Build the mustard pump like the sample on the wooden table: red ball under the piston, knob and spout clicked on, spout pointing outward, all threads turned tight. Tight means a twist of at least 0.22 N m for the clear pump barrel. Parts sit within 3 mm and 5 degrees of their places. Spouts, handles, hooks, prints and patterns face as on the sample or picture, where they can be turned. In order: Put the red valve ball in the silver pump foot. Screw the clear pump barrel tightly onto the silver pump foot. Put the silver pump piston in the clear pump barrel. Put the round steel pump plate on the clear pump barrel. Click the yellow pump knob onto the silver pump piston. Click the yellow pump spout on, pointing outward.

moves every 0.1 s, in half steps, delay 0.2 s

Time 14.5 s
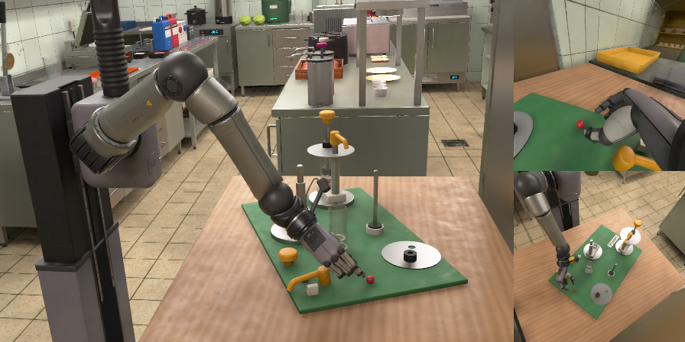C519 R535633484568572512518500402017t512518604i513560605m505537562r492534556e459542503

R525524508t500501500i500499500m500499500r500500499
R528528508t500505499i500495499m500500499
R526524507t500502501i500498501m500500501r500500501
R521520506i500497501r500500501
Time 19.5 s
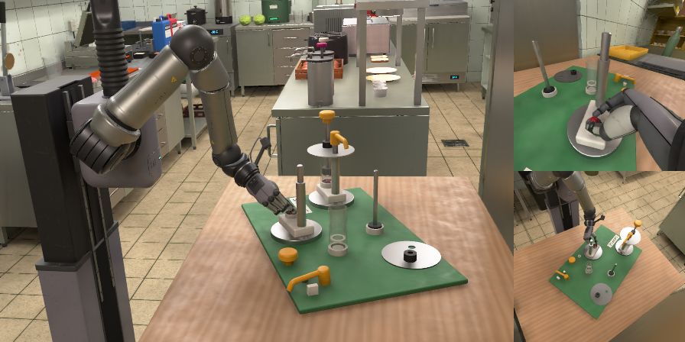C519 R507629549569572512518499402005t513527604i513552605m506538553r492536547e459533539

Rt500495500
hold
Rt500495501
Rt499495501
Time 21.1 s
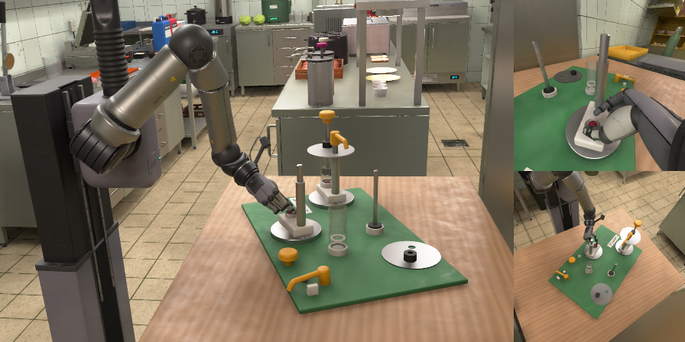C519 R507628549568572513519499402017t512517605i513556605m506537553r492536548e458531538

R486456467496488517500t501501500i500504500m500500505r500499504
R490460451494482524500r500500503
R496462439493478529500t500497500i500504500
R505466431491478533500r500500501
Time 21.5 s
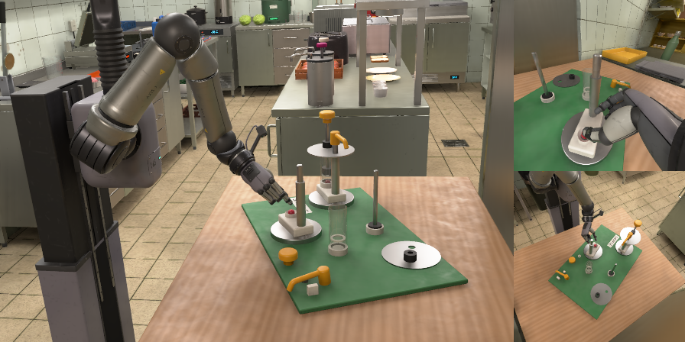C519 R504620545563576514522500402018t513518605i513560605m506536561r492534554e450524529

R514470429490476535500t500496500i500503500m499500501e444478432
R526474429487476534500i500502500
R537478432486474533500t500497500i500503500
R550482441484476531500t500497500i500503500
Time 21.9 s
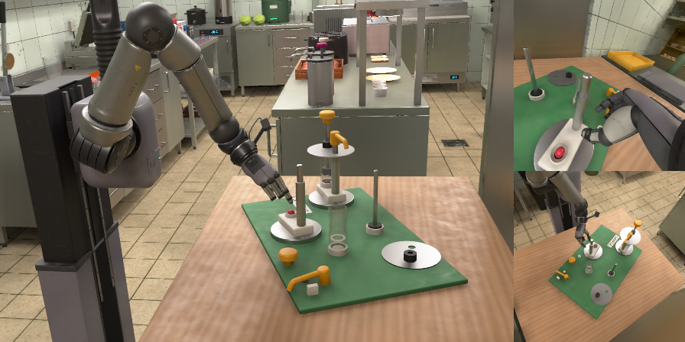C519 R505615533545588517535500406023t513515605i513564605m505536562r492534555e440519516

R559484449484476531500t500497500i500504500
R569488461482476531500t500497500
R575490471480474529500t500497500i500503500
R578492484480474529500t500497500i500503500
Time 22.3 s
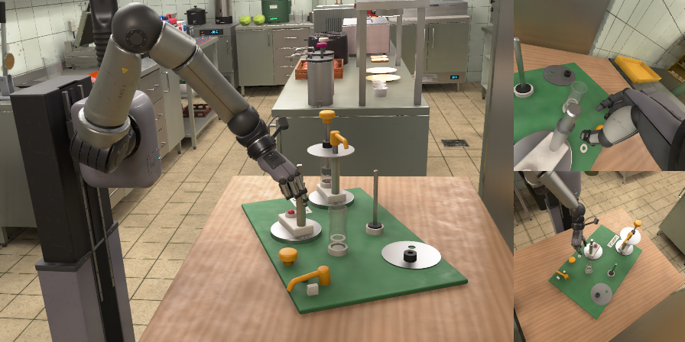C519 R513612523525596514548500412028t512511605i513568605m505536562r492534555e441522511

R577492493481476527500t500497500
R564494499482480523500i500502500
R549496503486486517500
R529496504491490510500
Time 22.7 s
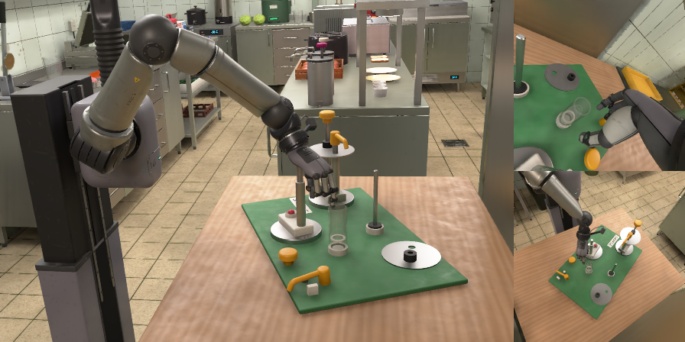C519 R526611519507600506560500420033t512508605i513571605m505536562r492534555e450528511

R515496503
R504498502
hold
hold
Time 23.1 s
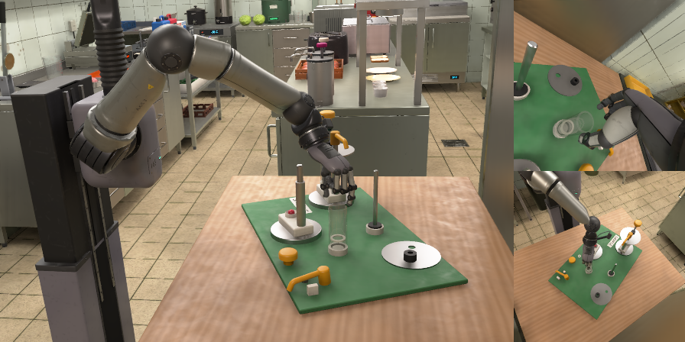C519 R531611519500600500565500424034t512507605i513571605m505536562r492534555e453530512

hold
hold
R498498504
hold
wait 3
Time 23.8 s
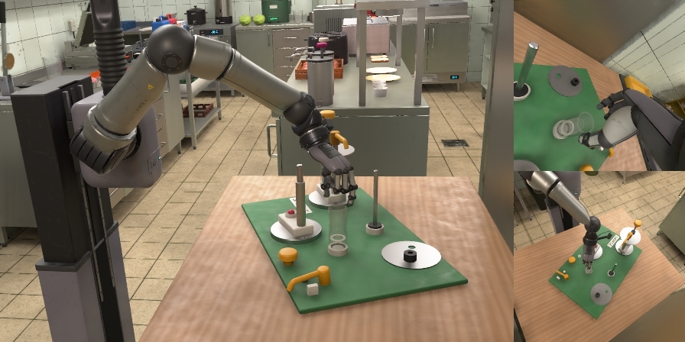C519 R531611519500600500565500424034t512507605i513571605m505536562r492534555e453530512

R498518501t500503500i500497500
R497538503t501508500i501492500m501500498r500500499
R497552503t500505500i500495500m501500500r500500501
R498548501t500504500i500495500
R498532501t500503500i500497500m500500501r500500501
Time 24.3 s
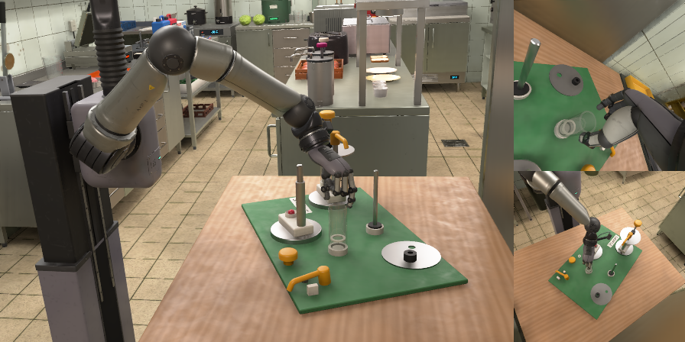C519 R531615519500600500565500424027t513512605i513567605m505536562r492534555e455532513

Rt500509499i500491499m500500499r500500498
Rt500501500i500498500m499500500r500500499
Rt500507499i500493499m500500499r500500499
Rt501509498i501490498m500500497r500500498
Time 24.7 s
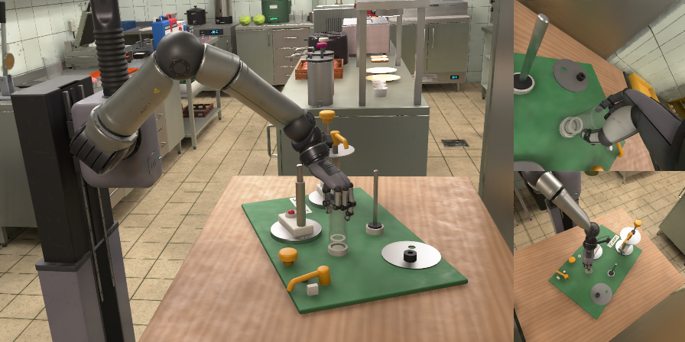C519 R531620519500600500565500424022t513515605i513563605m506536562r492534555e457534513

Ri501491498
Rt501513497i502486497r500500498
R500496503t501514497m500500497r500500498
R499484506500498500500t501516497i502485497r500500498
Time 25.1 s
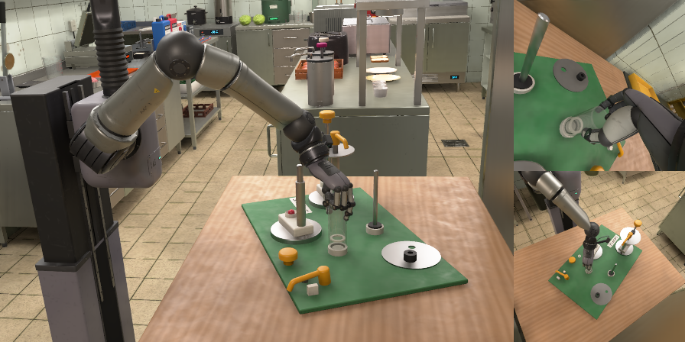C519 R531620519500600500565500424021t513515604i513562605m505536559r492534553e457534513

R499468511500494500500m500500497r500500498
R495456528500482500500
R491452546500468500500m500500498r500500498
R487458563500460500500
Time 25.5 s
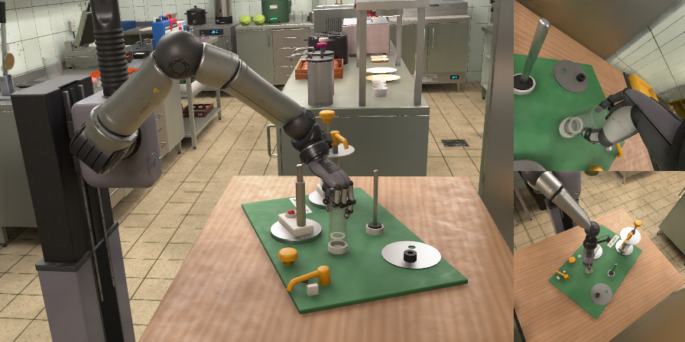C519 R531617520500600500566500425020t513516604i514562605m505536556r492534551e455532513

R484462571499456498500
R476468572500456500500i501484496m500501498r500501498
R471472571500456500500e473478502
R465474571500456500500e472480500
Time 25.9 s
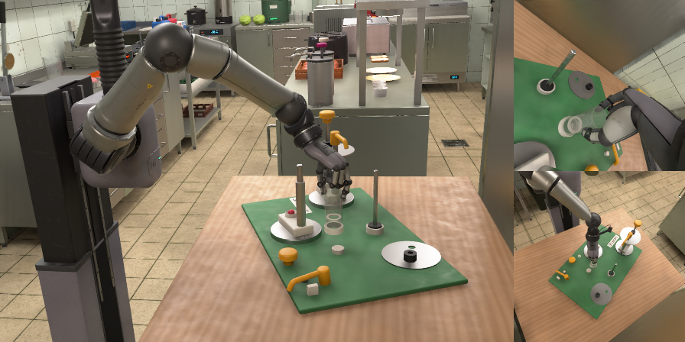C519 R529610531500600500582500443020t513516604i514562605m505536555r492534549e451528512

R459478570500456500500e472480497
R453482565500458500500r500501499e473484489
R446486558500458500500
R441494544500458500500
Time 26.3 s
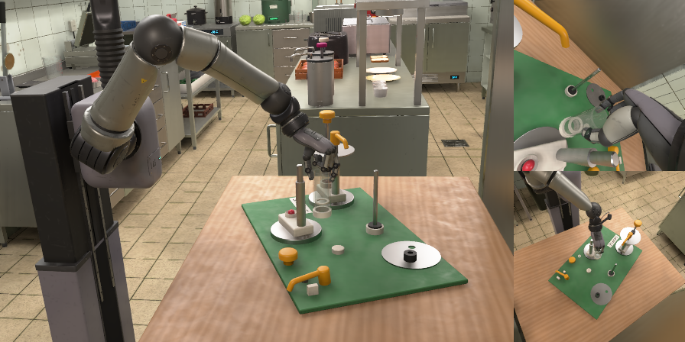C519 R523606543500600500594500467021t513516604i513562605m505537553r492535548e446525512

R437500531500458500500
R444504518500466500500
R455506509501474502500
R470504504501484502500
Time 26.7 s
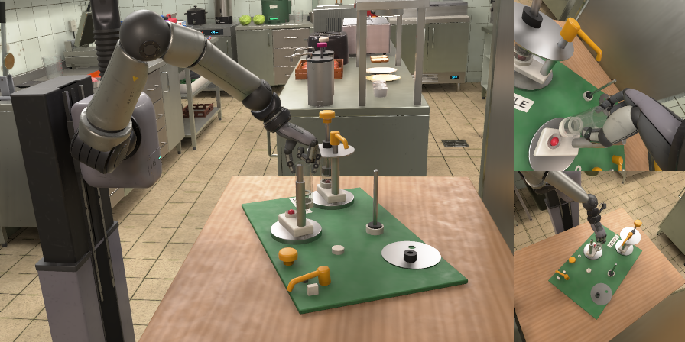C519 R512605550501600500600499491021t513516604i513562605m505537553r492536547e440523507

hold
hold
R497500503
hold
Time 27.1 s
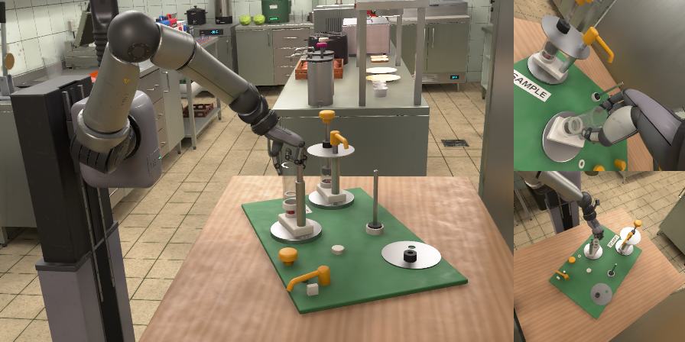C519 R508606550500600500600500501021t513516604i513562605m505537553r492536547e438523504

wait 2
R501504502497500500500
R503510500497496500500
R501510502498482501500
R500506503500464500500
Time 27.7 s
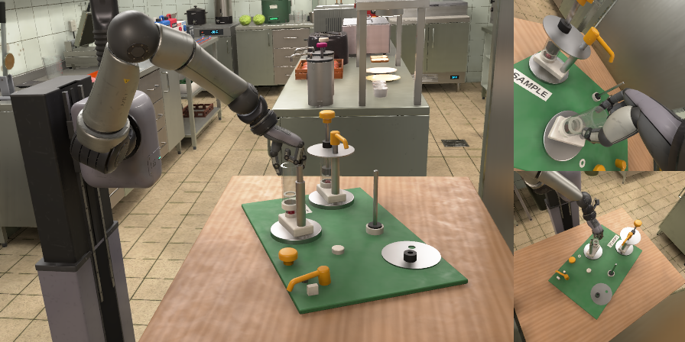C519 R507607550500600500600500501021t513516604i513562605m505537553r492536547e439523505

R498502501500436500500
R498502501500414500500e510580396
R500502500502408499500t500515497e518612381
R502502499502416499500
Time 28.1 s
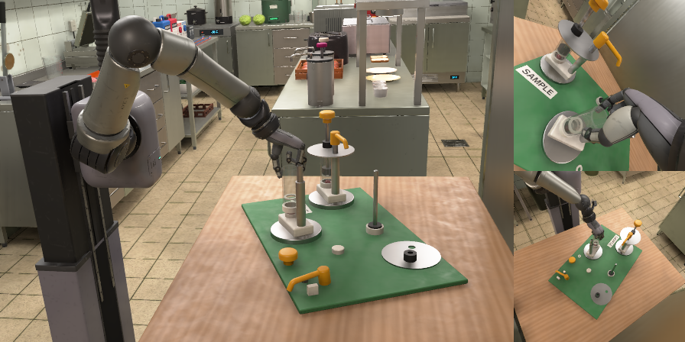C519 R507608551500600499597501526021t513516604i513562605m505537553r492536547e440529495

R500504497502440499500
R500506503
R498508504
R498508504
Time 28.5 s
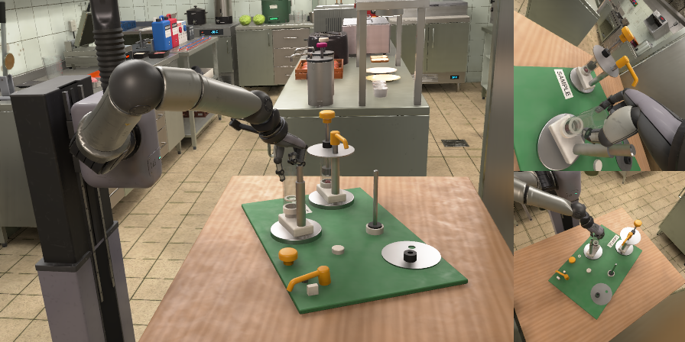C519 R508609550500600500575500566021t512516604i513562605m505537553r492536547e442544482

R498506501500518500500
R500504500498546501500
R500504503498574501500
R500504503498592501500
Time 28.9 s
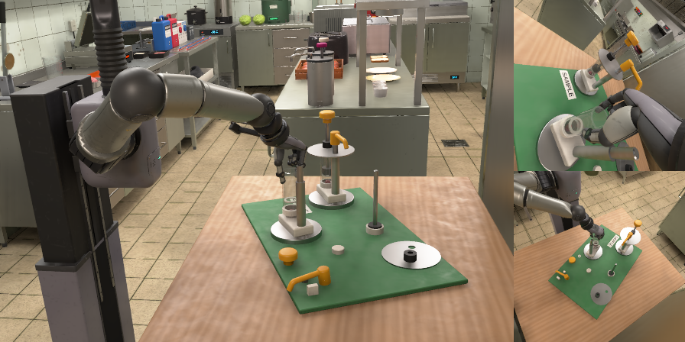C519 R507610550500600501577500563021t512516604i513561605m505537553r492536547e442542484

R500504500499602498500e507434583
R500504500499614498500
R500504500499626498500
R500504500499632498500
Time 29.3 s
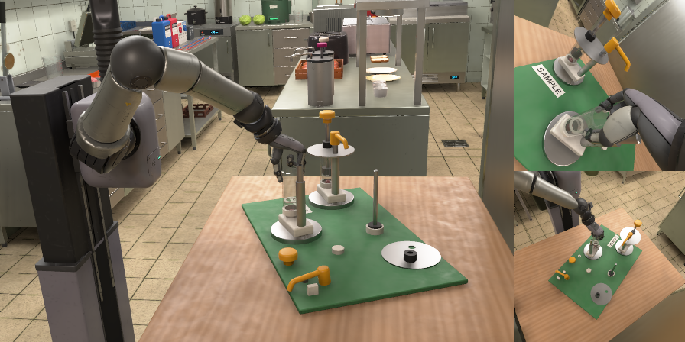C519 R507610551499600500599501515021t511516604i513561605m505537553r492536547e443530497

R500504500499636498500
R499504498497636500500
R497504500497636500500
R497504500498636501500
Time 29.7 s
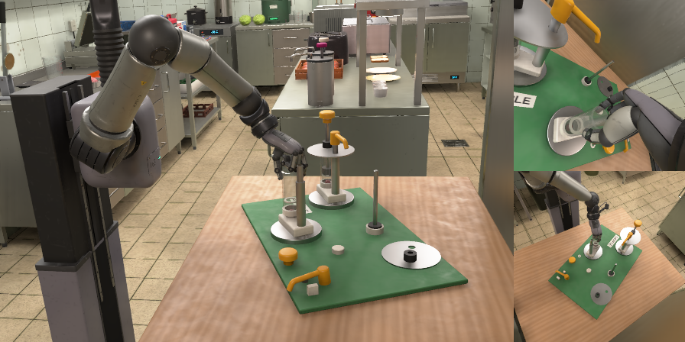C519 R508610550500600501581500441021t511516604i513561605m505537553r492536547e449525517

R497504500500636500500e545532579
R496504501500636500500t503516497
R497504503497634500500
R497504503498634501500
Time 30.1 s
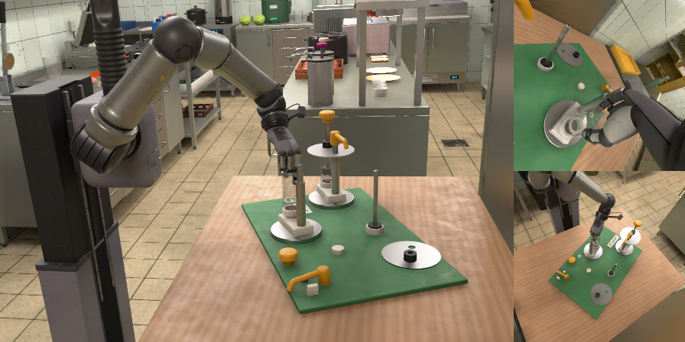C519 R508610550500600501513501401021t511516604i513561605m505537553r492536547e457530530

R497504503498634501500
R497504503500636500500
R498504504498636501500e537552472
R498504504498634501500e533556436
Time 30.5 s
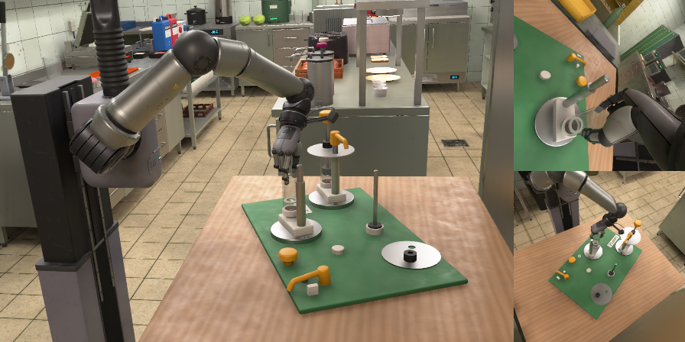C519 R507610550500600500438501422021t513516604i513561605m505537553r492536547e464539533

R498504504498634501500e527560405
R500504503500636500500e515558384
R500504503501636502500e499556373
R500504503501636502500e482554369
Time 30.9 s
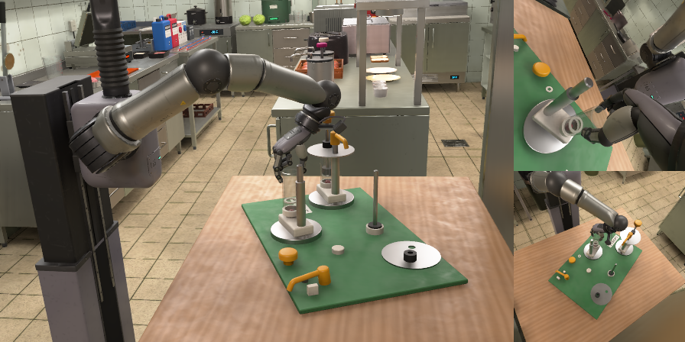C519 R507610550501600500401501490021t513516604i513561605m505537553r492536547e469548520

R500504503500636503500e468556368
R500504503500636503500e451544375
R500504503500636500500
R500504503500636500500
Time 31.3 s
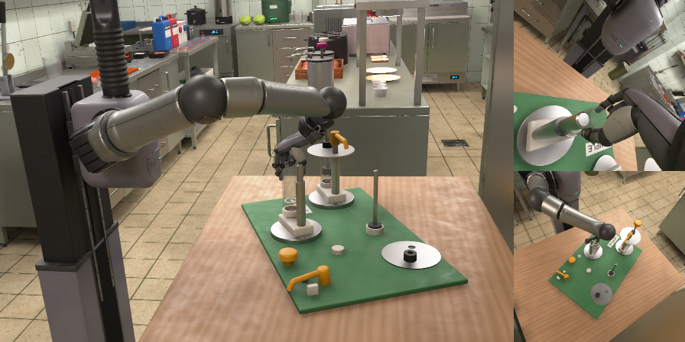C519 R507610550500600499424501565021t513516604i513561605m505537553r492536547e464556498

R500504503500636500500
R501504502503636500500
R501504502503632500500
R500504503503614500500
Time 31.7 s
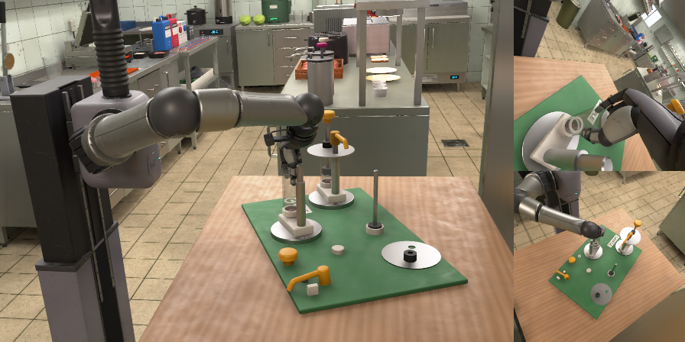C519 R507611550500600499494501600021t513516604i513561605m505537553r492536547e451551485

R500502503502588499500
R500502500500554500500
R500502500500526500500
hold
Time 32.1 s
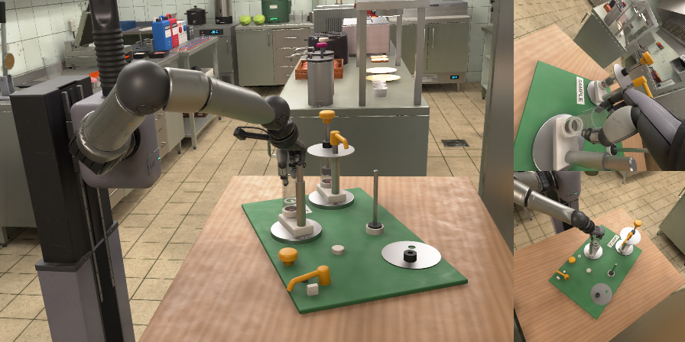C519 R507611551500600500555500583021t513516604i513561605m505537553r492536547e443538488

hold
hold
Rt501511498i501489498
Rt500503500i500497500
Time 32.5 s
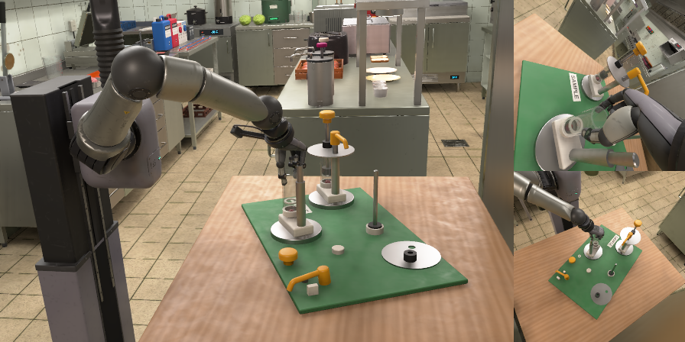C519 R507611550500600500561500580022t513515605i513562605m505537553r492536547e442537489

Rt500499500i500501500
Rt500498500i500502500
Rt500497500i500503500
Rt500495500i500504500
Ri500505500m500499504r500499504
R500500503m500499506
Rm500499506r500500505
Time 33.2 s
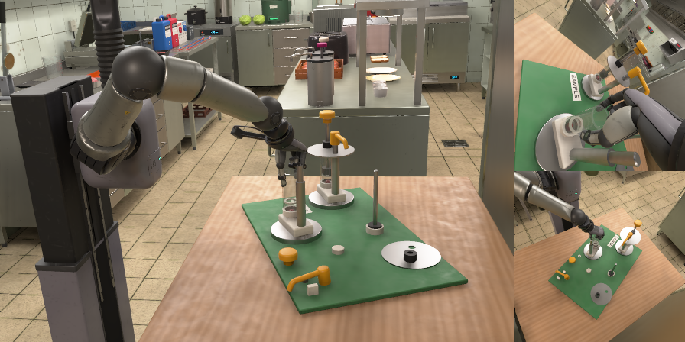C519 R508611550500600500561500579029t513511605i513567605m505537553r492536547e442537489

Rm500500505r500499505
R500498503500496500500m500500504
R498492504500482500500r500499503
R500488503500466500500
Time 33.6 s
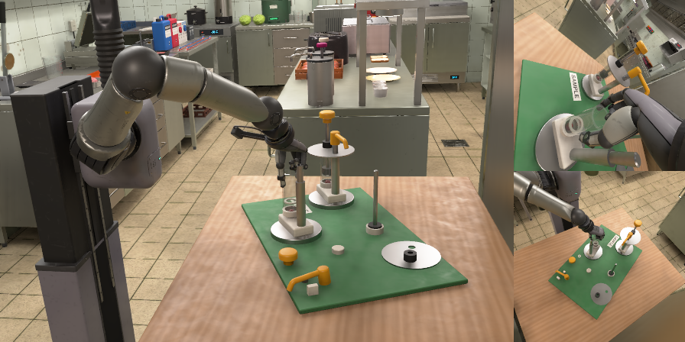C519 R508611550500600500560500580030t513509604i513569605m505536561r492534554e442537489

R500488503500446500500
R498494501500428500500
R498498501500404500500
R498500501500386500500
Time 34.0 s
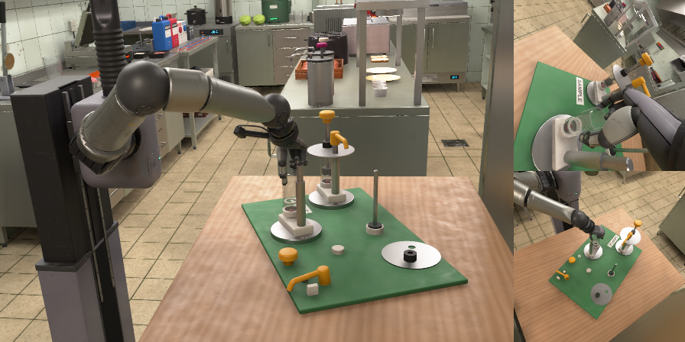C519 R507609551500600500536500593031t513509604i513569605m505536562r492534555e446546484

R500500503500374500500
R498500504500370500500
R498500504501368502500
R497498503501368502500
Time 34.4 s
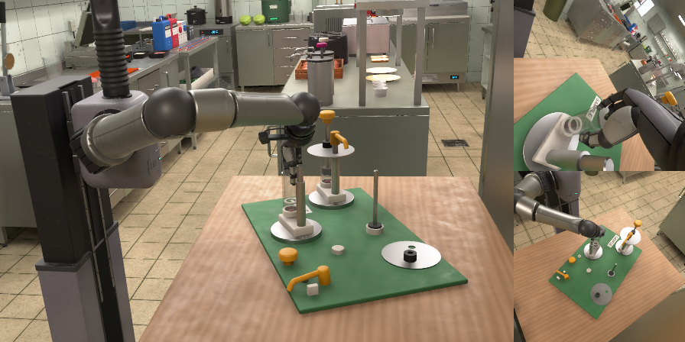C519 R508610550500600499466501594031t513509604i513569605m505536562r492534555e458556489

R497498503500368500500
R497498503500370500500
R497498503500370500500
R497498503498370501500e525492578
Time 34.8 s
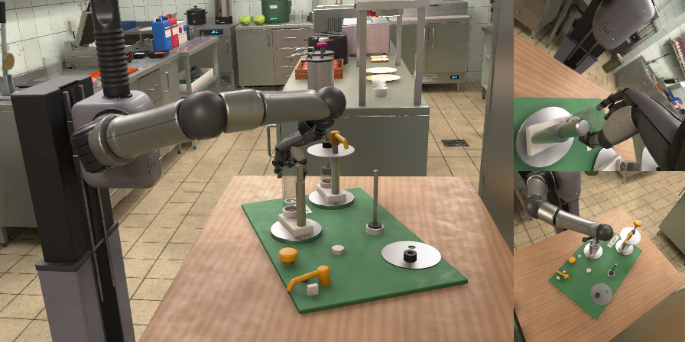C519 R508610550500600500409500542031t513509604i513569605m505536562r492534555e469560504

R497498503498370501500e510464575
R498498501499370498500e493434573
R498498501500370500500e478414570
R497498500500370500500e465408561
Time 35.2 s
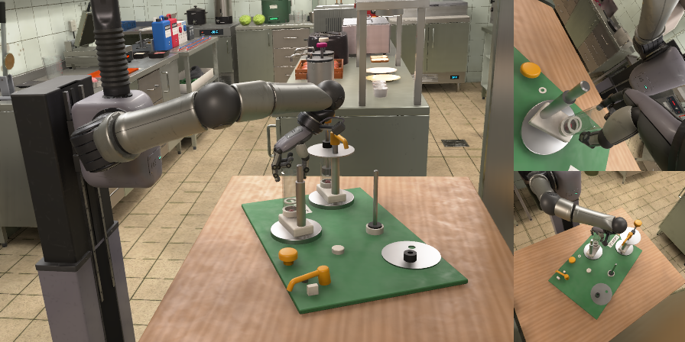C519 R508610551500600500406500465031t513509604i513569605m505536562r492534555e472555517

R496498498498370501500
R497498497498370501500
R499498498498370501500e466454478
R500498500500370500500
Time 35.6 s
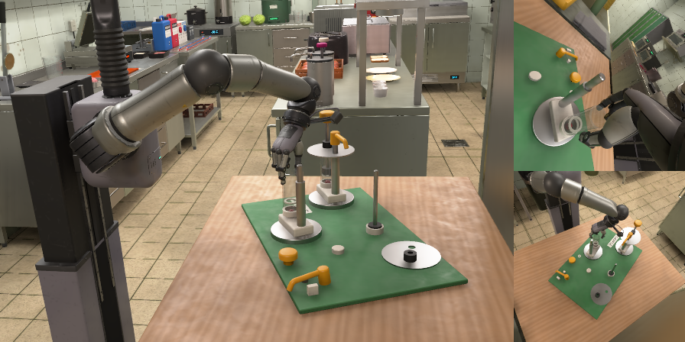C519 R507610550500600500458500409031t513509604i513569605m505536562r492534555e466542524

R500498503500368500500
R498498504501370502500
R498498501500370500500
R498500501500370500500
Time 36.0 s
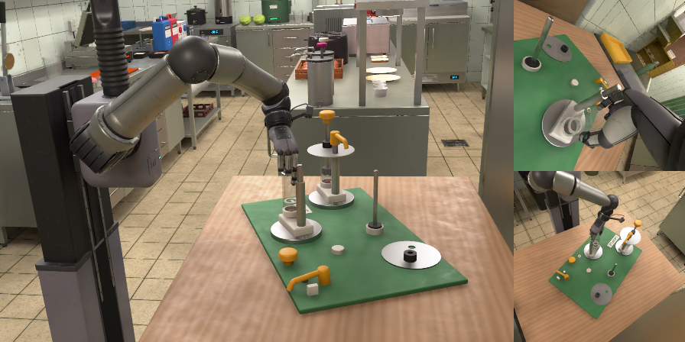C519 R508610550500600500535500406031t513509604i513569605m505536562r492534555e460536516

R498500501500370500500
R498498501500370500500
R498498501500370500500
R498500501500370500500
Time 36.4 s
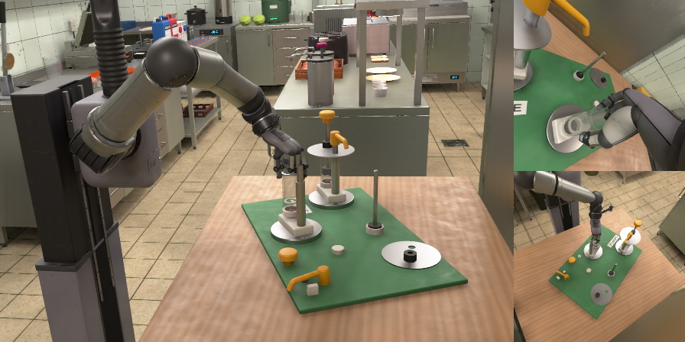C519 R508610550500600500591500459031t513509604i513569605m505536562r492534555e452536499

R500500503500374500500e460564408
R500500503500380500500
R501498502502394499500
R501498502500414497500
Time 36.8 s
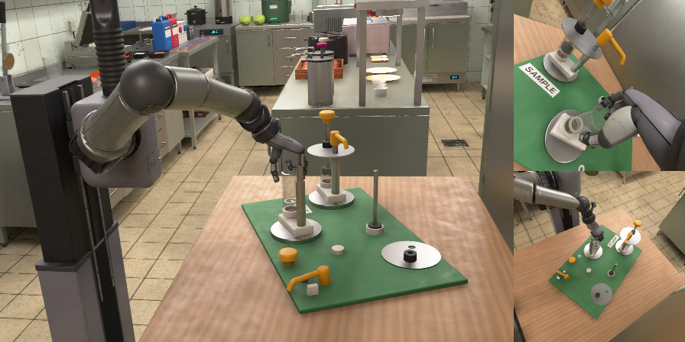C519 R507610551499600500594501533031t513509604i513569605m505536562r492534555e445545483

R501498504500444497500
hold
R500498503500490500500
Rt500504500i500497500
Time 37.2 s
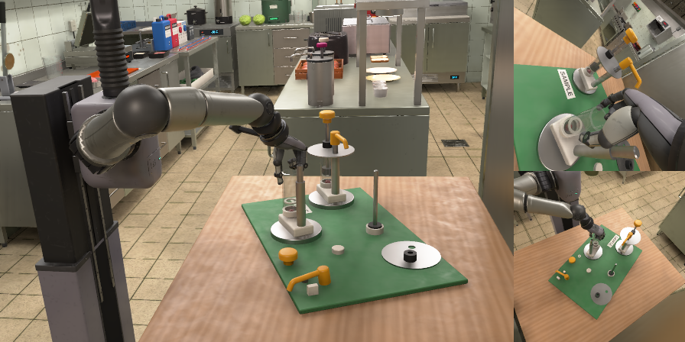C519 R508610551500600500574500567031t513509604i513569605m505536562r492534555e444552479

Rt500505500i500495500
R498500501t500505500
Rt500504500i500495500
Rt500504500i500496500
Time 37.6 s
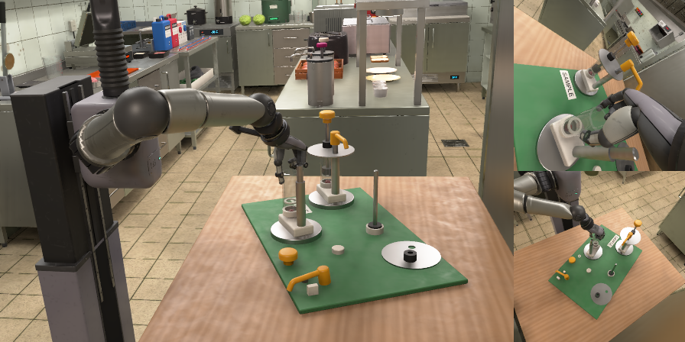C519 R508610550500600500574500568025t513513605i513565605m505536562r492534555e444552478

Rt500504500i500496500
Rt500503500i500497500
Rt501508499i501492499m500500498r500500499
Rt501514497i502486497m500500497r500500497
Rt501515497i502485497
R500500503500502500500t501517496i502483496m500500497
R500500503500524500500m500500497r500500498
R500500503498552501500r500500498
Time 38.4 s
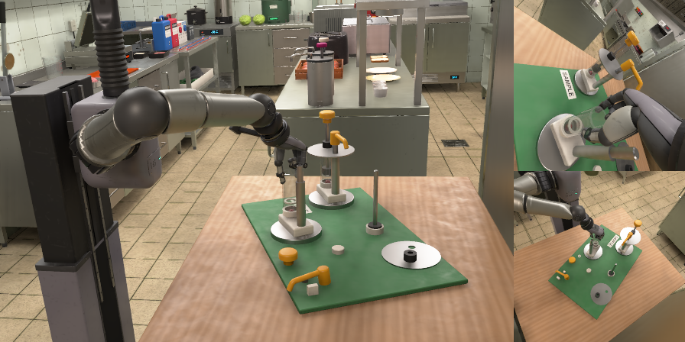C519 R508610550500600500574500568020t513516604i513562605m505536559r492534552e444552478

R498500504498582501500i501484496m500500497r500500498e507450536
R500500503497600500500
R500500503499616498500m500500497r500500498
R500500500500626497500e541450583
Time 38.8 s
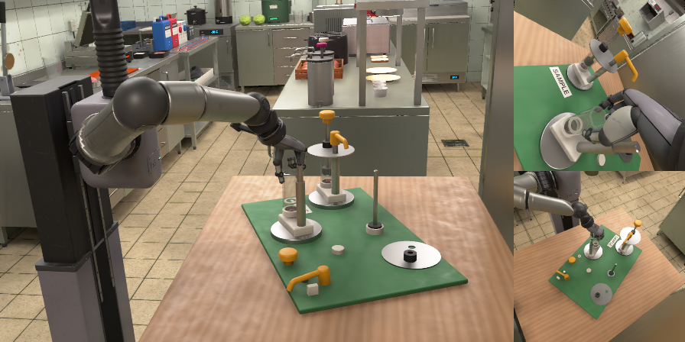C519 R507610551499600500591501540020t511517604i513562605m505536556r492534550e445545483

R500500500500632497500
R500500500500634497500t503515497m500501499r500501498
R498500501499634498500
R498500501499634498500
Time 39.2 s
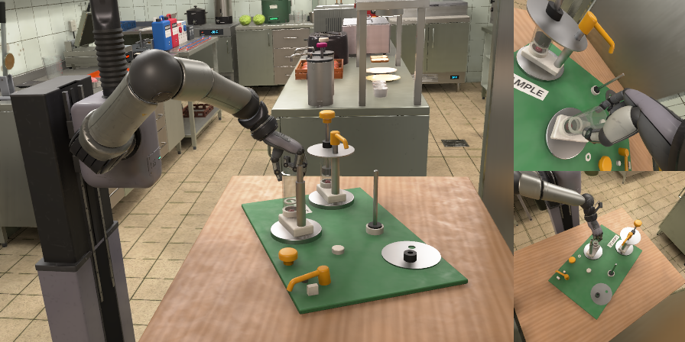C519 R508610550500600500595500468020t512517604i513562605m505536553r492534549e452537499

R498500501500634500500
R498500501500634500500
R497502503500634500500
R497502503499634498500
